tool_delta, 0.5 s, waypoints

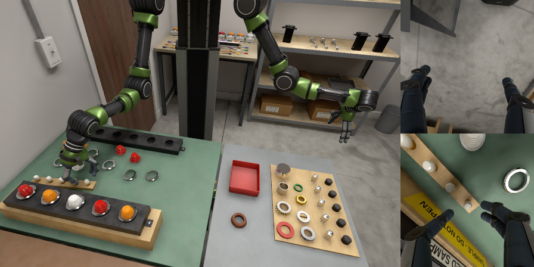R -433 695 544, -1 100 0, 66 0 75, 49, tips 0 -33 146, 12 32 146, -12 32 147. L 726 702 877, 0 100 0, -1 0 100, 126, tips 0 75 145, 12 -74 147, -12 -74 147. Camera 761, 2 65 76, 100 -3 0

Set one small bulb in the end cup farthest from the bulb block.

R501499507500499500491t500505500i500495500m500495500 L500500500
